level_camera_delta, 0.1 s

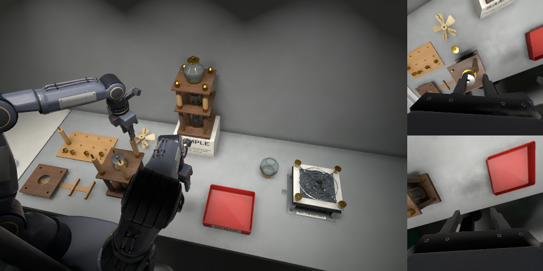R -112 836 476, 0 100 0, 91 0 -41, 70. L -306 765 664, 0 100 0, 75 0 -66, 34. Base. Camera 1887, -2 77 64, 100 2 0

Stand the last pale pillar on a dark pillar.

R500500500 L474487513500494500500
